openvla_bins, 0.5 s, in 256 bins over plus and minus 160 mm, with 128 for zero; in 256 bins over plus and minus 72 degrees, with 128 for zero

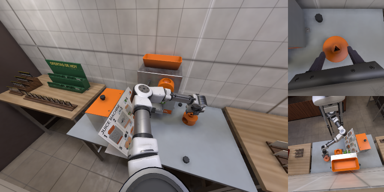R 382 128 760, 24 42 88, 97 -6 -24, 72. Base. Camera 717, 0 -76 -65

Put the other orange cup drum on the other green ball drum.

131 130 134 116 123 133 166 128 128 128
